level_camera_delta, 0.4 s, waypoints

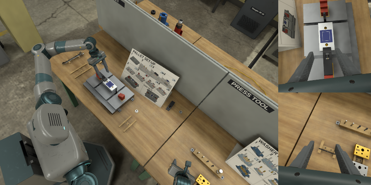R 351 1058 136, 29 85 45, 85 0 -53, 62. L -158 1093 785, 31 91 -26, -65 0 -76, 64. Base. Camera 1239, 9 86 50, 99 -10 0

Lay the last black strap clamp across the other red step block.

R501500500 L639476430499458497499 B500500500
